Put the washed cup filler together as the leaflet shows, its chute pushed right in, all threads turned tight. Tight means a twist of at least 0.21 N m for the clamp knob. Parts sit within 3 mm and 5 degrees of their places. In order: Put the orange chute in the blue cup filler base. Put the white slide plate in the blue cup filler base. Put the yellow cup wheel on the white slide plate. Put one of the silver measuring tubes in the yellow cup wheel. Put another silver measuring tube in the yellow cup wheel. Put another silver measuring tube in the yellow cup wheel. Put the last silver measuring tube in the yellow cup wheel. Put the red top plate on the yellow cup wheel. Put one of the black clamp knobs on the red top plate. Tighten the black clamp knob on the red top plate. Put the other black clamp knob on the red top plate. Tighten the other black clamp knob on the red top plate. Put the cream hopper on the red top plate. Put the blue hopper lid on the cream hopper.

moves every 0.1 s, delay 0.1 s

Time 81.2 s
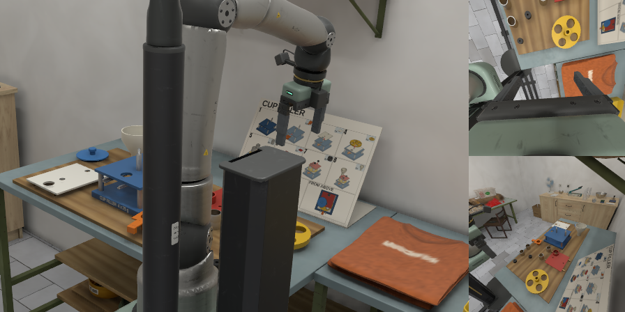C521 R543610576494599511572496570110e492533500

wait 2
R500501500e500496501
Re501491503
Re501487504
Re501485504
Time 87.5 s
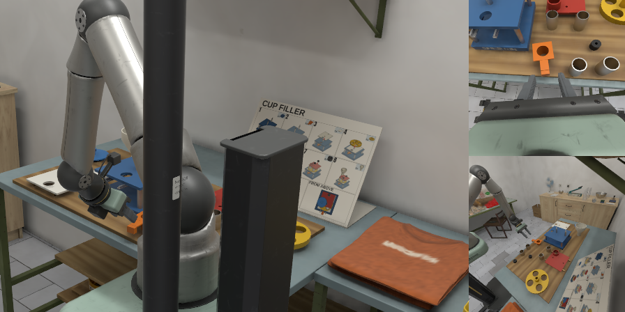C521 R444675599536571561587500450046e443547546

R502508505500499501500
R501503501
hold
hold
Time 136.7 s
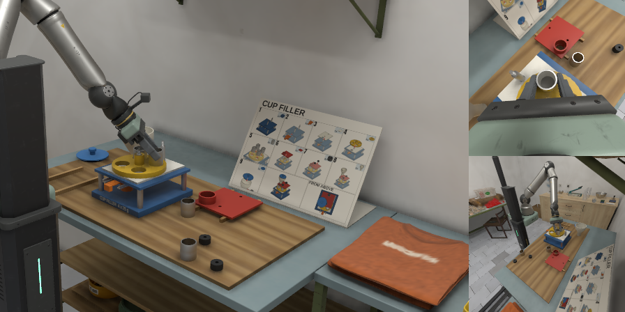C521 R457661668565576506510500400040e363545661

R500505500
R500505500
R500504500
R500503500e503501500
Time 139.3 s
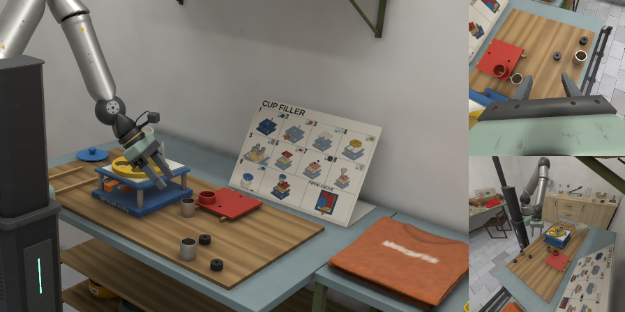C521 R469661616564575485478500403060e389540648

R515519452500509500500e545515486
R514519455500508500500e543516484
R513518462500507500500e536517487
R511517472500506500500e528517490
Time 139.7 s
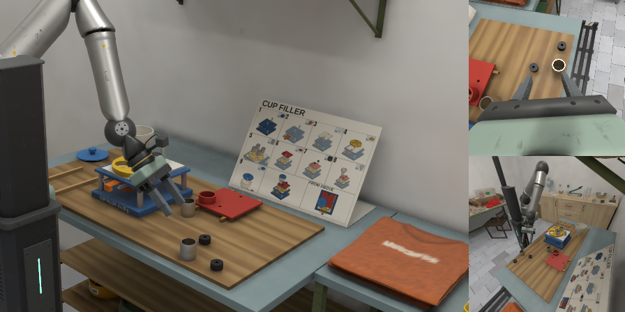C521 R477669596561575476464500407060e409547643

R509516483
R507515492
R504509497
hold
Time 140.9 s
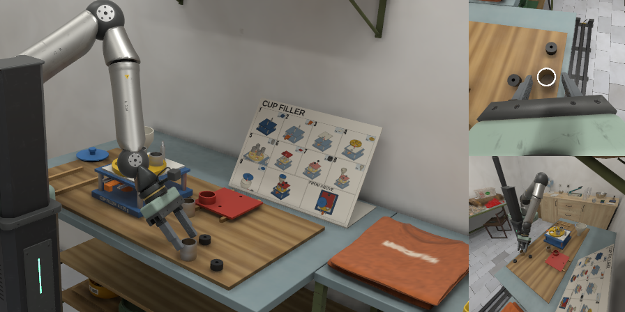C521 R485685585560575473459500409060e426563641

hold
hold
R500500500
hold
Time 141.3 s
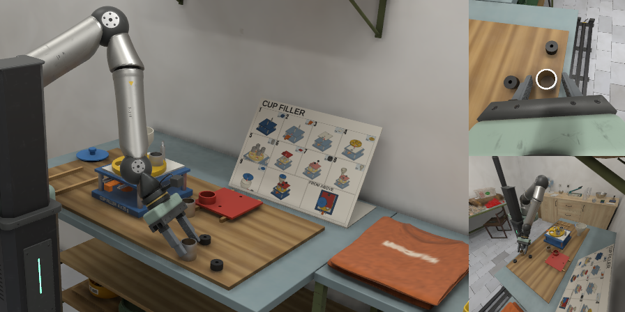C521 R486688584560575473459500409060e428566641

R500500500500501500460
R500500500500501500460
R500500500500500500460
R500500499500500500490
R500498499500500500490
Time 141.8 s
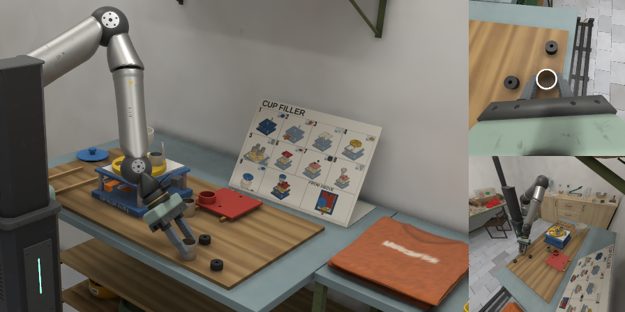C521 R486688585560575473459500409039e428566641

R500489500500500500490
R499480502e489479494
R495478507500499500500
R491481514500498500500
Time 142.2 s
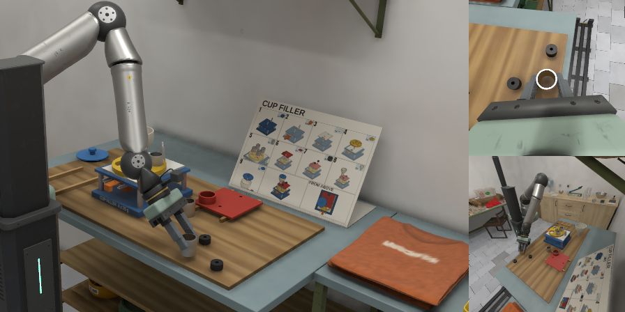C521 R486683585560575473459500409039e426561639

R486482524500498500500
R480481532500497500500
R476480537500497500500
R475480539500497500500e455482520
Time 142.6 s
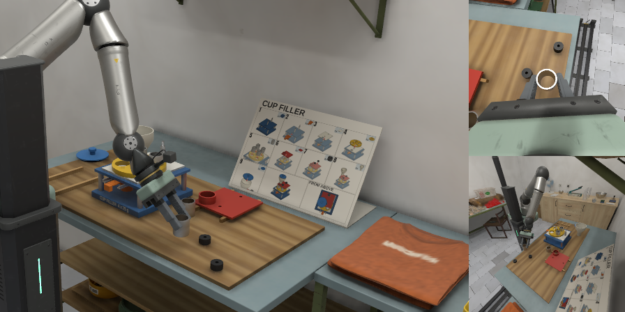C521 R479674595561576475462500407039e414552644

R475480539499496500500e452483517
R475481540499496500500
R475481541500496500500
R475482540500496500500
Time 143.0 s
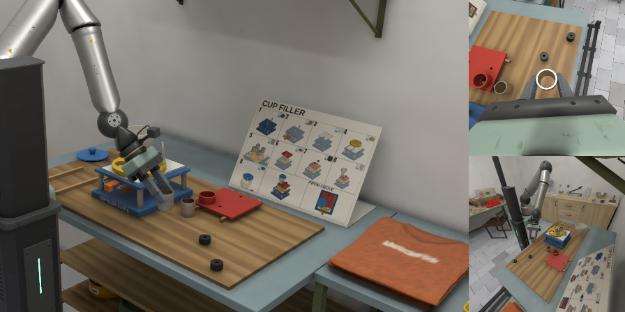C521 R468666612562576478467500405039e392545652

R474483540500497500500
R474484541500497500500
R474485542500496499500
R474486542500496499500
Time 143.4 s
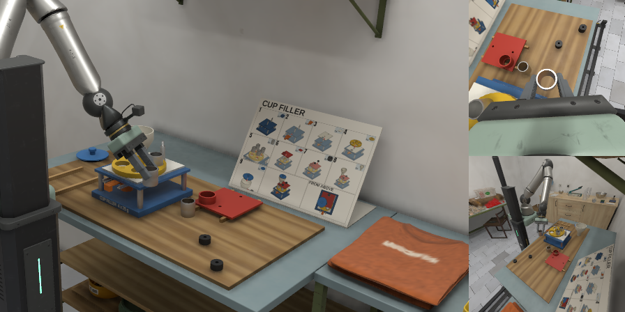C521 R456658630563576482472500404039e366542657

R473487542500496500500
R473488542500496500500
R474489541500496500500
R475490540500496500500e454515498
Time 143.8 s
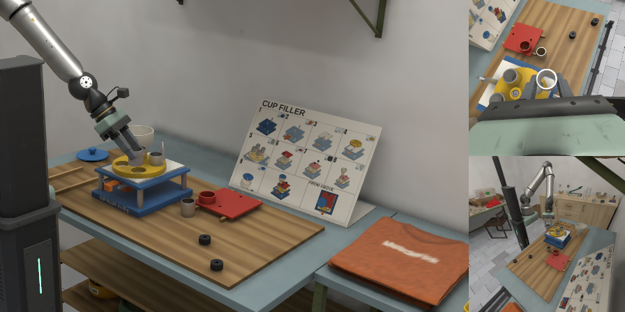C521 R444652649564575486478500402039e341545657

R480493533500497500500e464515499
R484498525500498500500e477512500
R491509515e490510504
R495518509500499500500e501510509
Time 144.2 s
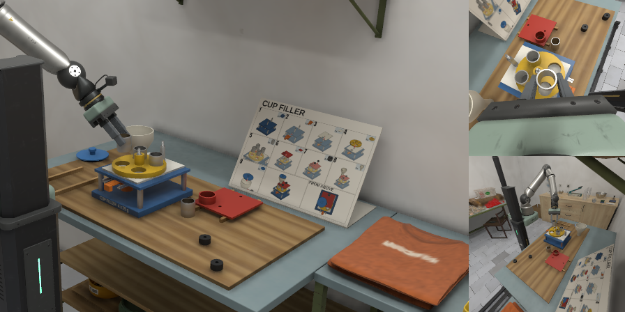C521 R434649663565575489483500401039e325551656

R498520504
R499517501
R500511499
hold
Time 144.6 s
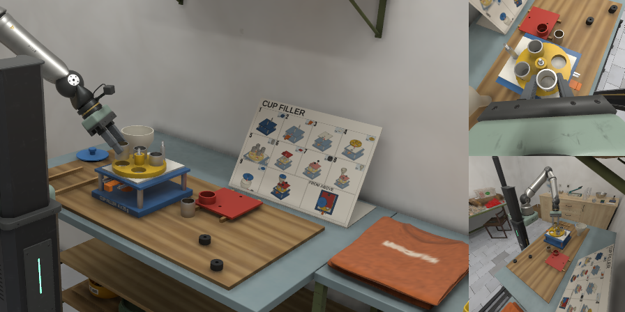C521 R433657666565575489484500401039e326555661

hold
hold
hold
R500502500
R500504500
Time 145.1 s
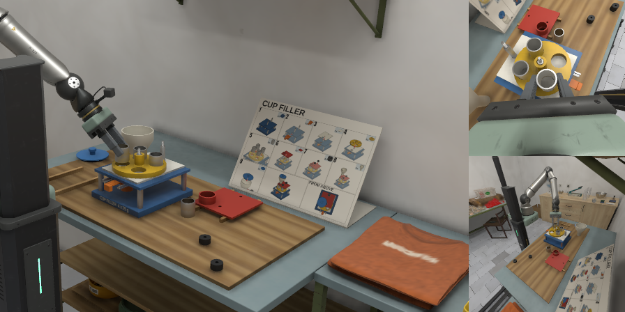C521 R433658666565576489484500401039e327555661

R500505500
R500505500
R500505500
R500505500
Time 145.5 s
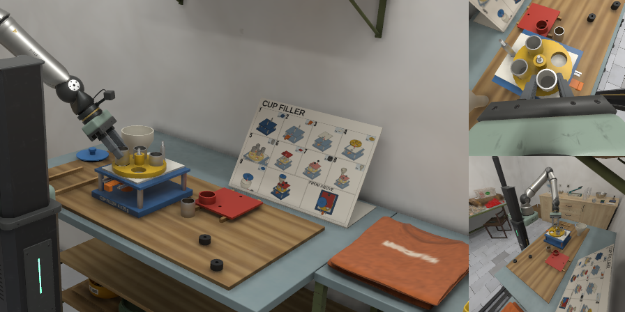C521 R433660666565575489484500401039e328556662

R500504500
R500505500
R499505500
R500504500
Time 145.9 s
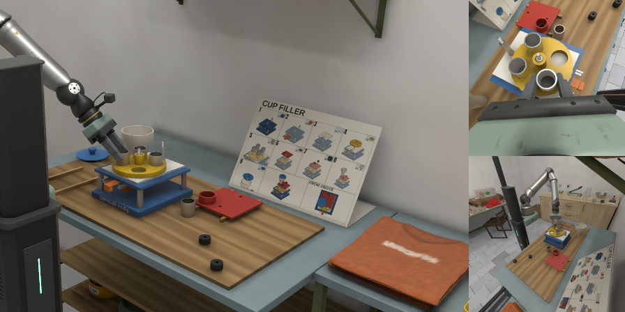C521 R433662666565575489484500401039e329557663

R500502500
R500501500500500500510
R500501500500500500508
R500500500
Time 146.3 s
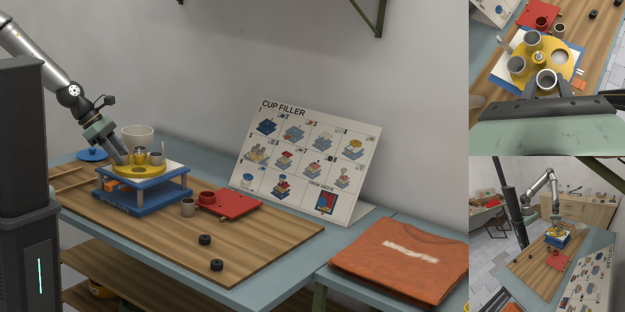C521 R433664666565575489484500401049e329558664

hold
hold
hold
hold
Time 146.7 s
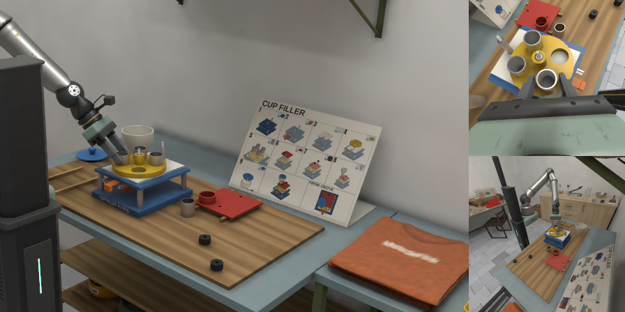C521 R433664666565575489484500401049e329558664

hold
hold
hold
R493491501
R488481502
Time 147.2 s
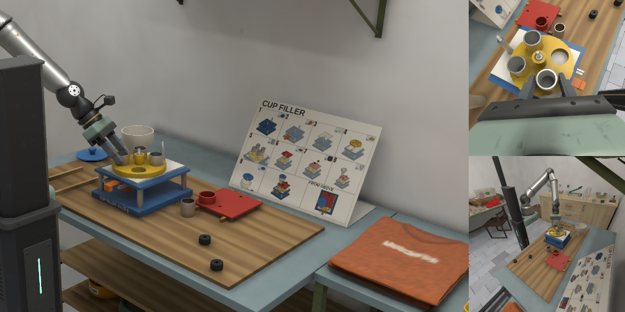C521 R433663666565575489484500401047e329558664

R491479500500497500500
R500481497500495500500
R513482491500491500500
R524482486500487500513
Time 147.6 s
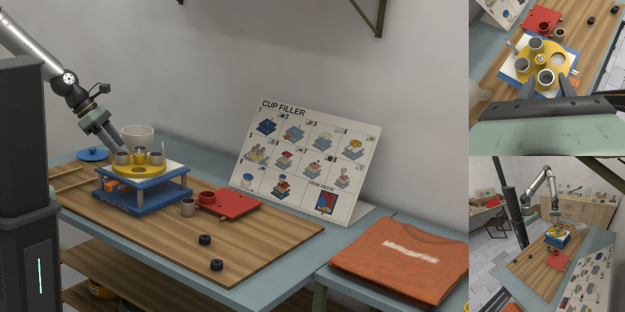C521 R431654665565576493489500401047e324552657

R534483481500483500500
R539483478499480500500
R539487478500481500500
R537493479501482499500e563476465
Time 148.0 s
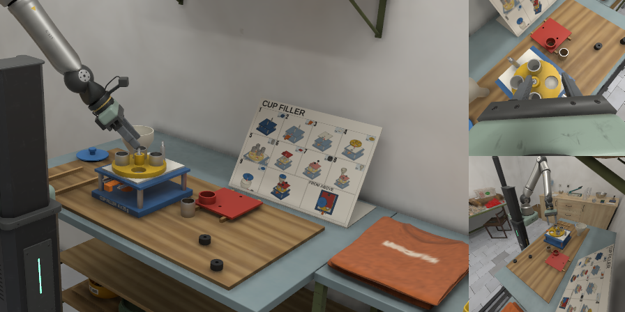C521 R446647656564576510516499401060e349533645

R533501482500483499500e553490478
R528510485500484500500e547501493
R527517486500484500500e545512507
R527527484500481500500e551526522
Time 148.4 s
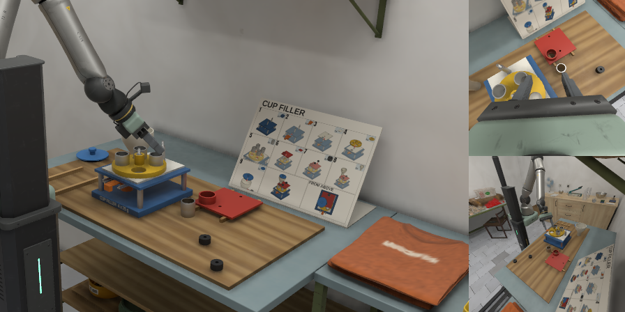C521 R460648649560575527541500409060e373528636

R527536483500479501500e561537526
R526540484500479501500e566543519
R523539485500480500500
R518534488500484500500
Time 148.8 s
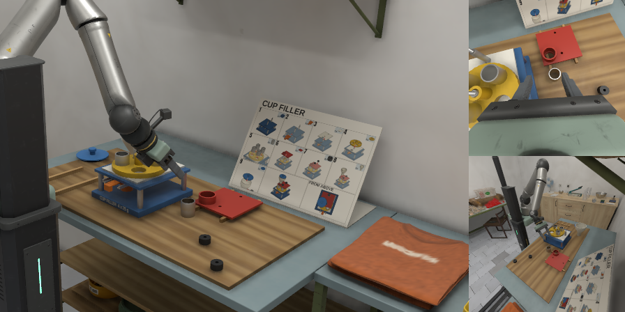C521 R472664642549576544567500426060e399542645

R514528493500489500500
R510522500500494500500
R506516504
R503508503
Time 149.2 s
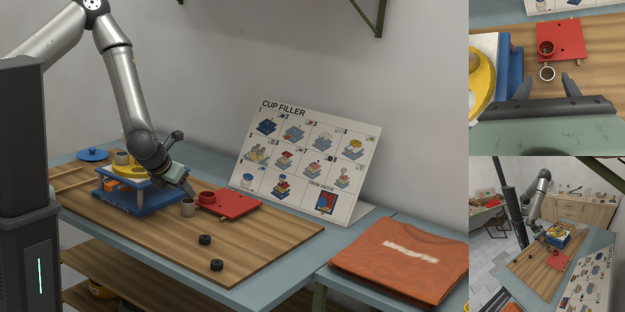C521 R478676641541576551577500437060e415557647

hold
hold
R503508503
R506517506
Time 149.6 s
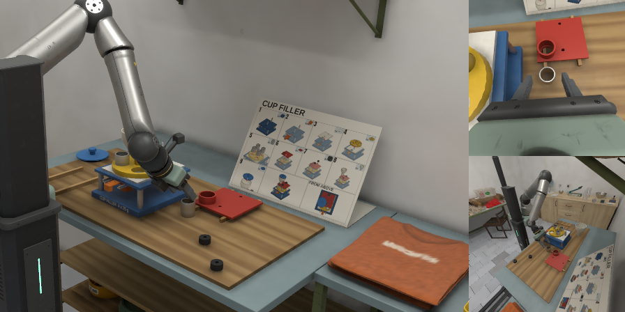C521 R478677641542576551577500436060e416559648

R506520507
R506517506
R505513506
R503511505
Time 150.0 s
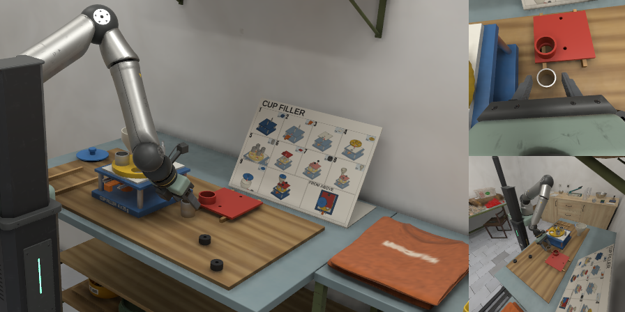C521 R481686644542576551577500436060e420566651

R501506502
R501501500
hold
hold
R500500500500499500460
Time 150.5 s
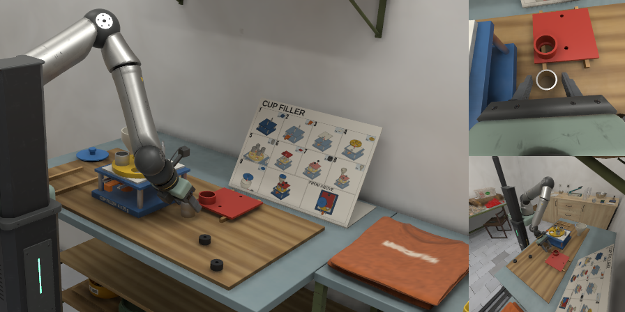C521 R482688645542576551577500436060e421569652

R500500500500499500460
R500500500500500500460
R500500500500500500490
R500498500500500500490
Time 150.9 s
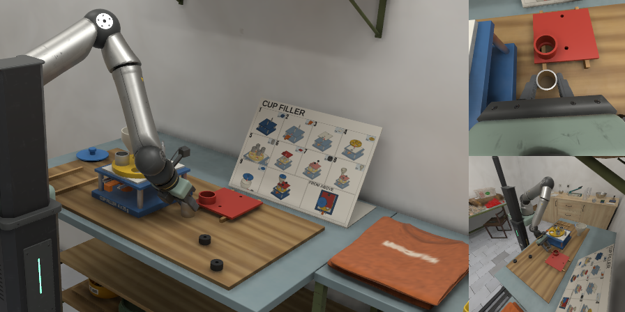C521 R482688645541576551578500437039e421569652

R500489500500500500490
R498477500
R493469502500496500500
R486464505500492500500e483467487
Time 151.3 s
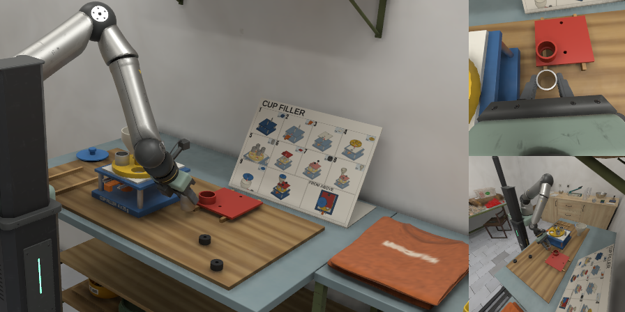C521 R481681645541576551578500438039e418565651

R480461507500489500500e479463484
R475458509500486500500
R471458511500485500500
R469461511500485500500
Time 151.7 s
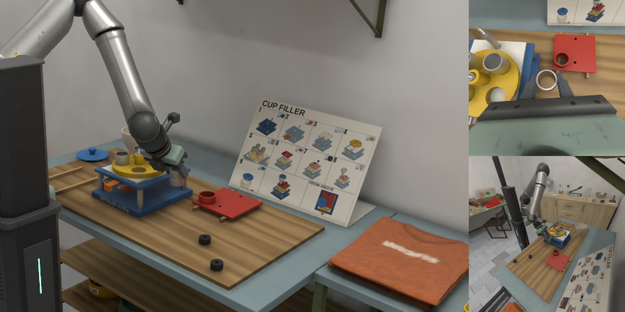C521 R471663648531576557588499453039e409548645

R467470511500486500500
R467479511501487501500
R466486512501488501500
R466491511500489500500
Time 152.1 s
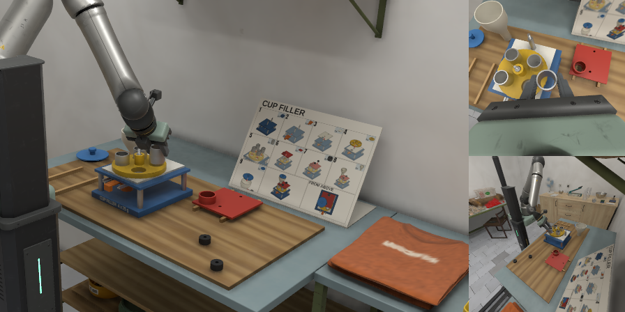C521 R457651653519575563596500471039e396535637

R472495509500492500500
R481498506500494500500
R489508504500496500500
R495517502
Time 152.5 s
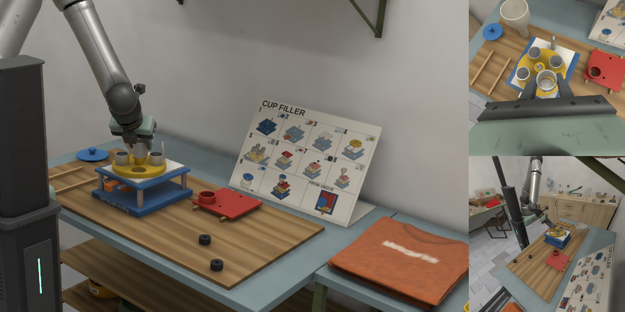C521 R446649656512575565599499483039e390531634

R499521501
R499518500
R499510500
R500503500
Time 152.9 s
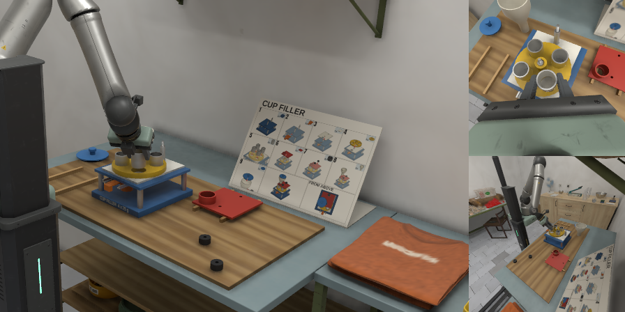C521 R445658657511575565599500483039e395536640

hold
hold
R500501500
R500503500
R501504500
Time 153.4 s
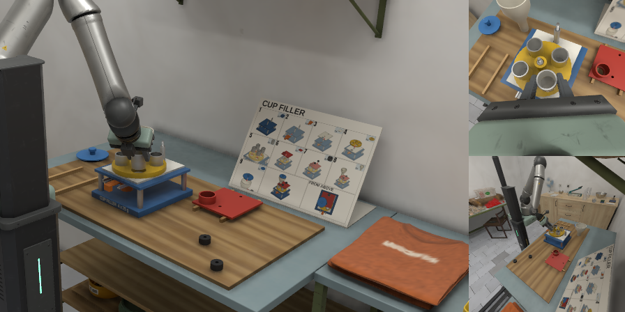C521 R445658657511575565599499483039e395537641

R501505500
R500505500
R500505500
R500505500
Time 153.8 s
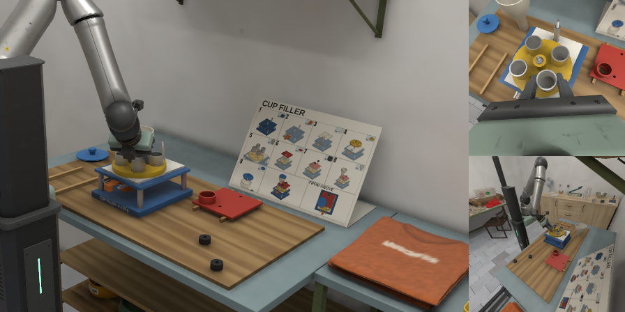C521 R445661657511575565599499483039e397539642

R500505500
R500504499
R500504499
R499504500500499501500
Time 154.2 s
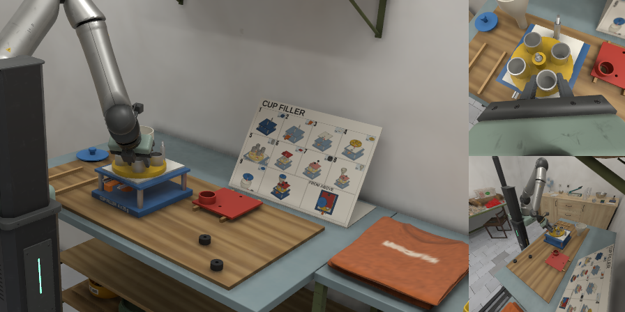C521 R445663657511575565599499483039e399541644

hold
R500500500500500500510
R500500500500500500508
R500500500500500500500
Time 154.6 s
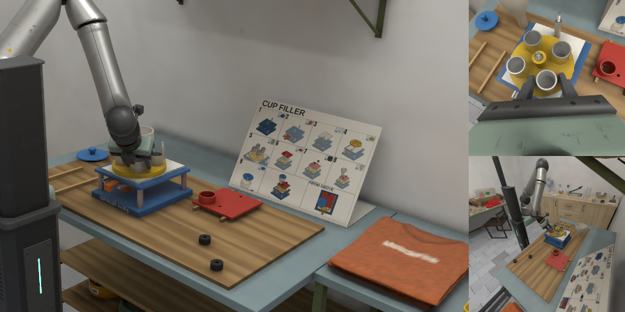C521 R445664657510575565599500484049e400542644

hold
hold
hold
R499491494
R498482488
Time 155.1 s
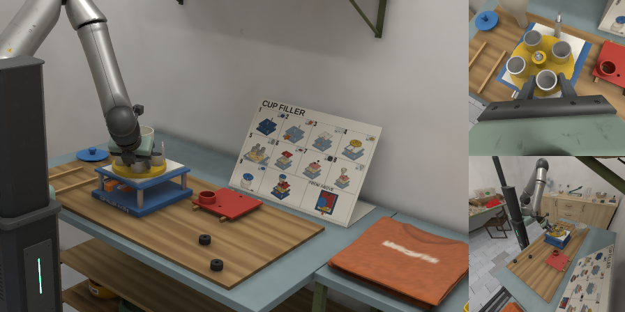C521 R445663657510576565599500484047e400542644

R498478487
R501480490
R510486494
R520492498500500500523
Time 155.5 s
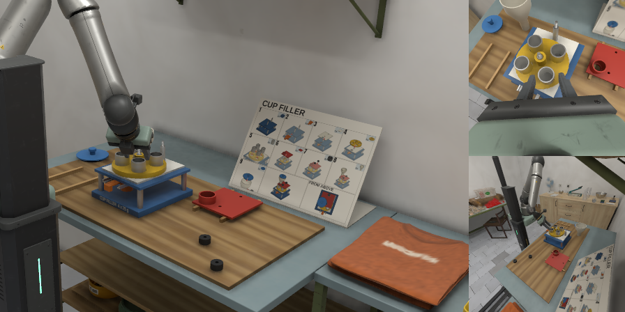C521 R445654652510575565599500484047e395535637

R533497501
R542499501
R546505501
R547511500
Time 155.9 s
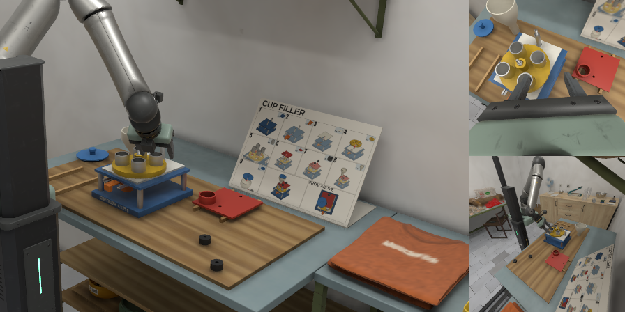C521 R461653652510576565599500484070e401538638

R546518501
R543524501
R540528501
R536530500
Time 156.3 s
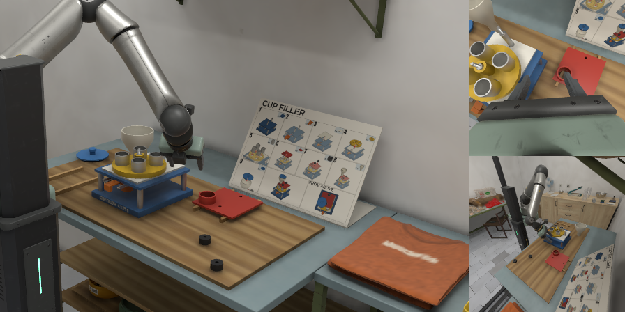C521 R481662652510576565599501484070e415551641

R529528501
R521524503500501499500
R511520505
R505516505
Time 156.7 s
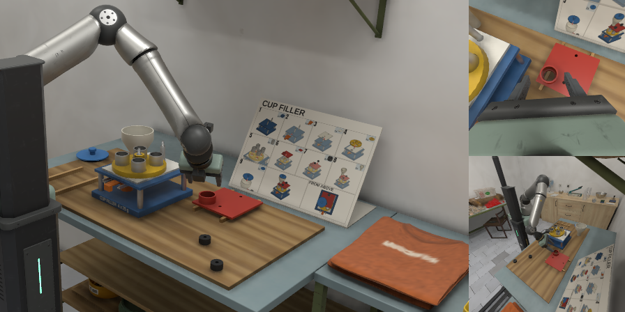C521 R492674653510576565599500484070e427565642

R502509504
hold
hold
hold
R501508505
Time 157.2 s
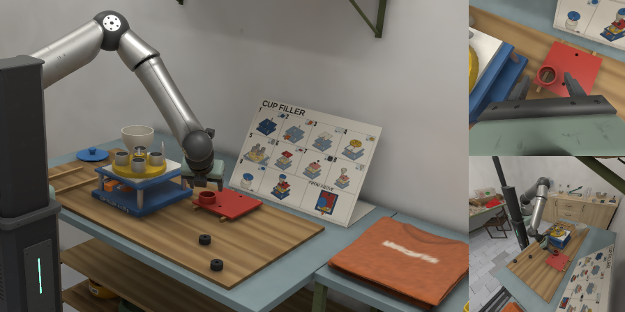C521 R493677655511575565599500484070e428569643

R501516509
R502519510
R502517508
R501514507
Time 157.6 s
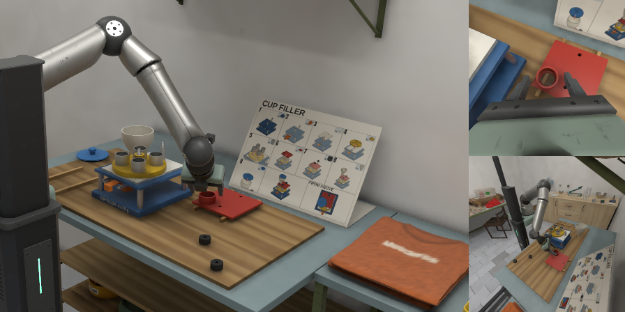C521 R493682658511575565599500484070e430573645

R501511505
R500506503
hold
hold
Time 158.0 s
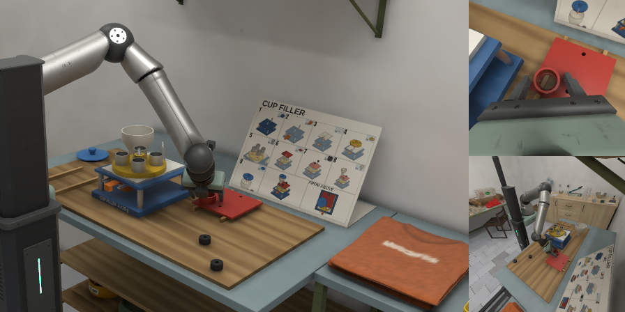C521 R494687660511576565599500484070e431576646

hold
R500500500500500500460
R500500500500500500460
R500500500500500500460
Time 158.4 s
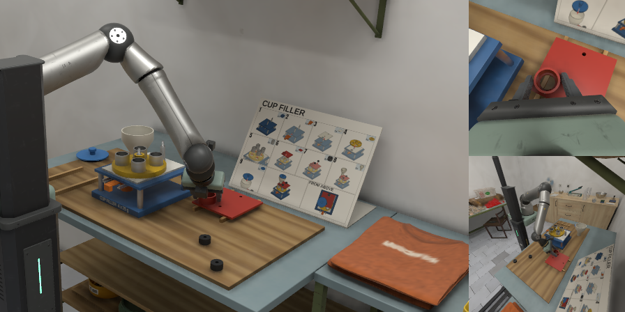C521 R494687660511575565599500484050e431576646

R500500500500500500490
R500498500500500500490
R500488500500500500490
R497476500
R489467499500500500500
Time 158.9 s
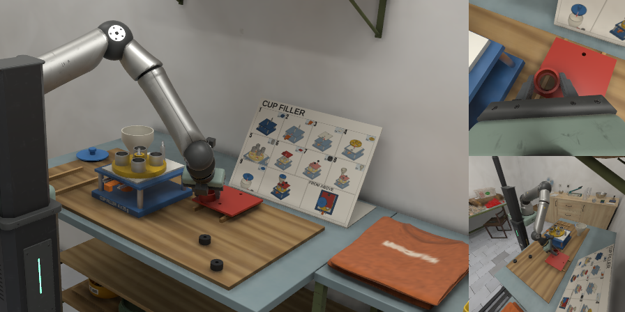C521 R493684660511576565599500484050e430575646

R481461498
R473460497
R467461497
R463464497
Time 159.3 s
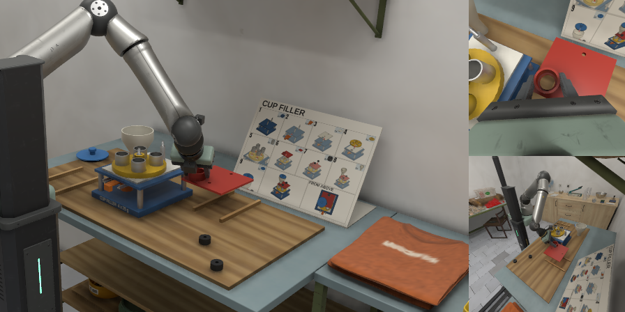C521 R484667659511576565599500483050e421560645

R461467497
R461469496500499500500
R464471497
R471477497
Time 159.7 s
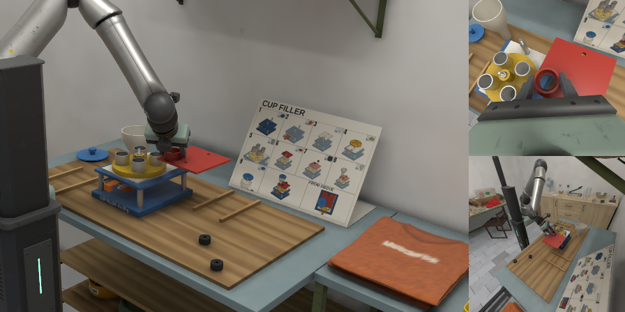C521 R467652657511575565599500484050e405543641

R479485498
R488496499
R495504500
R499505500
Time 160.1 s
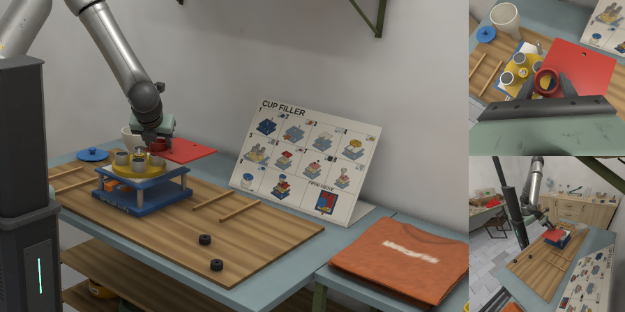C521 R459648657510576565599500484050e396535636

hold
hold
hold
R491500507
R481500516
